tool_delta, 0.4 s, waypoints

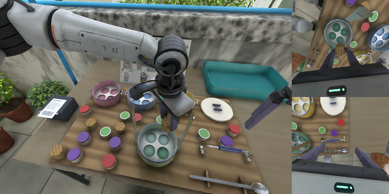R 375 323 170, 0 100 0, 93 0 -36, 128. L 80 373 238, 13 99 7, -47 0 88, 46. Base. Camera 547, 0 72 69, 100 0 0

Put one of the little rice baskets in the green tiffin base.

R500500500 L508501556500500500496 B500500500
